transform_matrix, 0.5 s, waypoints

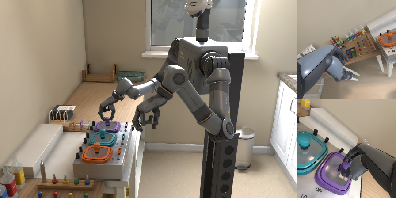R 525 -172 1010, 0 1 -100, 94 -34 -1, 25, tips 16 26 123, 25 67 125, 6 66 124, -13 41 60. L 454 436 1240, 0 -1 -100, -100 -1 0, 36, tips 17 -20 124, 26 -73 124, 6 -73 124, -13 -40 67. Base. Camera 733 1464 1767, -25 -90 -36, -96 26 1
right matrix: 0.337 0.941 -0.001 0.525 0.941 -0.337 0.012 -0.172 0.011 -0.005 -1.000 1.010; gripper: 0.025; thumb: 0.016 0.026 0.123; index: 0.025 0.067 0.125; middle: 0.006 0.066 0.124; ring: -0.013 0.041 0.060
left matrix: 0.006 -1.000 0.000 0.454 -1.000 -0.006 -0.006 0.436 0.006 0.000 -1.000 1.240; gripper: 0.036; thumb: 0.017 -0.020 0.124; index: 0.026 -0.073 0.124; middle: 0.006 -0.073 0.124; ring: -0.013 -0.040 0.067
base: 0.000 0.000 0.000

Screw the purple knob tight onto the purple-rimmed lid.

right matrix: 0.676 0.736 0.003 0.526 0.736 -0.676 0.004 -0.170 0.005 -0.001 -1.000 1.011; gripper: 0.033; thumb: 0.016 0.022 0.123; index: 0.025 0.070 0.125; middle: 0.006 0.070 0.125
left matrix: 0.006 -1.000 0.000 0.455 -1.000 -0.006 -0.007 0.436 0.007 0.000 -1.000 1.240; gripper: 0.037; thumb: 0.016 -0.021 0.124; middle: 0.006 -0.074 0.124
base: 0.000 0.000 0.001
